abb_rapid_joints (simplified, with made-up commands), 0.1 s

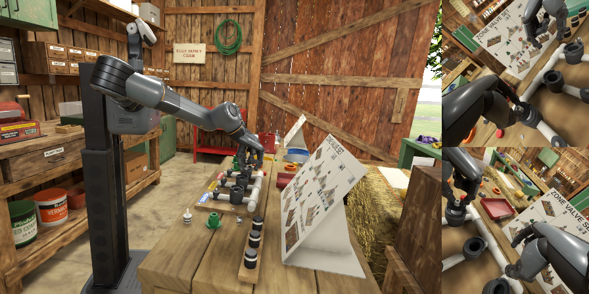R joints 55 100 -73 129 57 -39 53, 540 -301 135, 0 0 -100, 98 17 0, 22, tips 16 19 123, 26 73 125, 6 44 74, -13 40 66. L joints 52 25 -58 104 33 -72 43, 557 -99 109, 2 -2 -100, -82 57 -3, 0, tips 16 -34 123, 24 -56 125, 6 -45 63, -14 -43 56. Torso joints 665. Base. Camera 412 -1170 431, 2 97 -25, 100 -1 4
T_ROB_R: MoveAbsJ [55.3,99.8,-72.6,129.1,56.5,-39.5,53.2], v10, fine, tool0;
T_ROB_R: g_MoveTo 22.3;
T_ROB_R: Set_thumb [16.2,19.4,123.3];
T_ROB_R: Set_index [25.9,72.9,124.6];
T_ROB_R: Set_middle [5.6,43.5,74.4];
T_ROB_R: Set_ring [-13.1,40.3,66.2];
T_ROB_L: MoveAbsJ [51.8,25.2,-58.4,103.7,33.1,-72.4,43.5], v10, fine, tool0;
T_ROB_L: g_MoveTo 0.0;
T_ROB_L: Set_thumb [16.2,-34.0,123.1];
T_ROB_L: Set_index [24.3,-56.2,124.7];
T_ROB_L: Set_middle [5.6,-44.7,63.3];
T_ROB_L: Set_ring [-13.6,-42.9,56.2];
Set_torso [664.9];
Set_base [0.0,0.0,0.0];

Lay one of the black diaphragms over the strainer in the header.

T_ROB_R: MoveAbsJ [55.3,99.8,-72.6,129.0,56.5,-39.4,53.2], v10, fine, tool0;
T_ROB_R: g_MoveTo 22.7;
T_ROB_R: Set_thumb [16.3,19.4,123.3];
T_ROB_R: Set_index [25.6,73.4,124.3];
T_ROB_R: Set_middle [5.6,44.0,73.9];
T_ROB_R: Set_ring [-13.3,39.9,66.2];
T_ROB_L: MoveAbsJ [51.5,25.1,-58.7,103.3,32.6,-71.7,43.5], v30, fine, tool0;
T_ROB_L: Set_thumb [18.8,-43.5,120.5];
T_ROB_L: Set_index [23.3,-46.4,121.4];
T_ROB_L: Set_middle [5.6,-44.8,63.3];
T_ROB_L: Set_ring [-13.4,-43.0,56.2];
Set_base [0.1,0.0,0.0];
